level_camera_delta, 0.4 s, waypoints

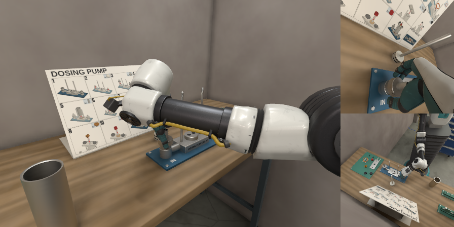R -22 247 470, 25 97 4, -18 0 98, 47, tips 14 15 124, 25 76 126, 5 77 126, -10 43 56, -22 42 51. Base. Camera 1133, 0 33 95, 100 1 0

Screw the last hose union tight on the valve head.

R502500500500396500499t501501500i499501500m501499500r500498508l500498504 B500500500
